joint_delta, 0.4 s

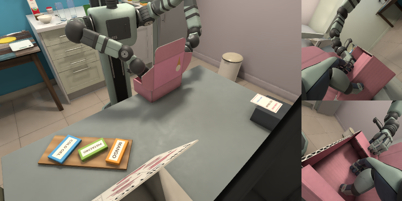R joints 106 14 58 77 25 -36 -108, 519 24 835, 6 2 -100, -18 98 0, 47, tips 13 12 104, 17 72 105, 3 70 105, -10 71 103. L joints 132 31 0 105 -44 -25 -80, 481 145 890, 11 -38 -92, -21 89 -40, 49, tips 14 -12 105, 17 -75 108, 4 -73 105, -10 -74 102. Torso joints 642. Base. Camera 1153 -326 1379, -68 35 -65, 47 88 -3

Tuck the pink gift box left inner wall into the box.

R484499493489496498492502t500497501i501497501m500500500r500500500 L536376479516597559497471t499482496i500513498m500512499r500507500 T499 B500500500
